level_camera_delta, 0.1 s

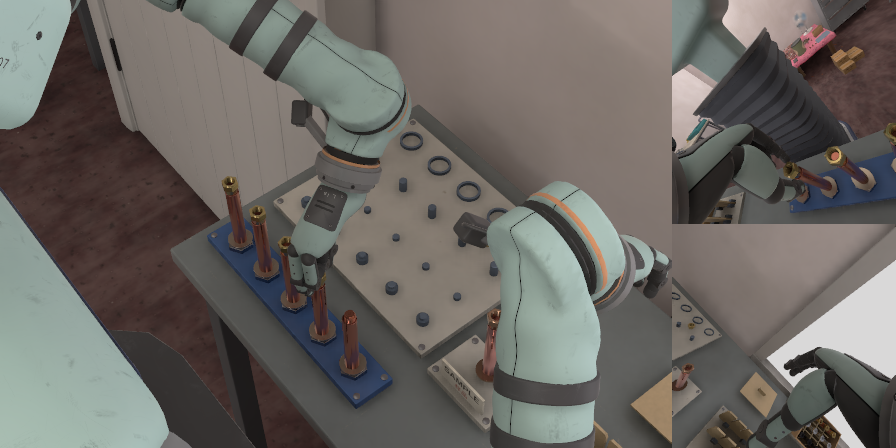R 190 730 488, 0 100 0, 80 0 61, 81, tips 13 -10 103, 18 89 104, 3 90 105. L -58 880 644, 0 100 1, 47 -1 88, 16, tips 13 -19 105, 13 -59 105, 5 -37 61. Base. Camera 998, -3 78 63, 100 4 0

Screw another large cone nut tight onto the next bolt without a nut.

R500500500500500500500t500500500 L499500500499450499501t500500500i500500500m500500501
